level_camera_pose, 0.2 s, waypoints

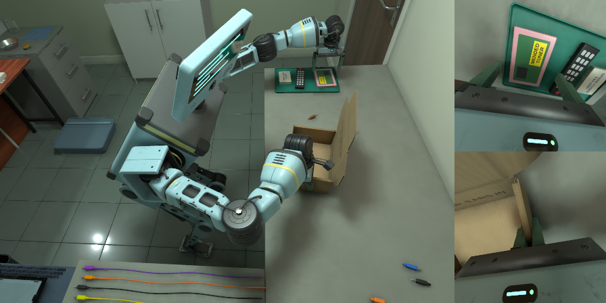R 218 889 577, 28 96 -8, -28 1 -96, 8. L 406 852 1221, 0 100 0, -100 0 5, 110. Base. Camera 927, -7 76 65, 100 9 0
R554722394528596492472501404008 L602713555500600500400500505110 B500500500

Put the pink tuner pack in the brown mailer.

R554722394528596493472501404000 L602714556500600500400500505110
